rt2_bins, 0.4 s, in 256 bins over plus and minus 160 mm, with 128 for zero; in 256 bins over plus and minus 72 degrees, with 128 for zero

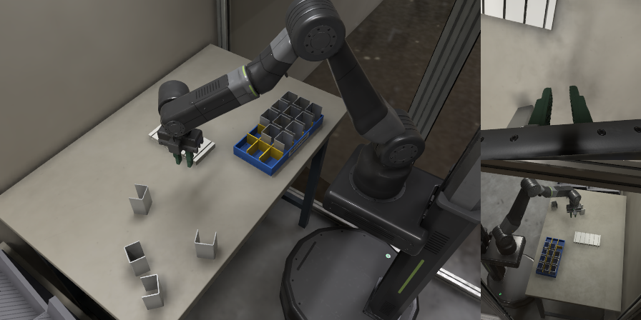R 526 326 120, 0 -1 -100, -96 -29 0, 24. Base. Camera -22 839 960, 38 -54 -75, -82 -57 0

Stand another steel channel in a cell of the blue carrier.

0 153 202 123 128 128 140 200 128 128 128
